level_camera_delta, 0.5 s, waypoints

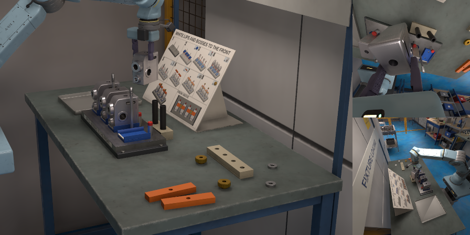R -86 452 1869, 0 100 0, 83 0 -56, 51. Base. Camera 707, 0 33 94, 100 0 0

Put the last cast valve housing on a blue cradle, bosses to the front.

R523503368500556500490 B500500500
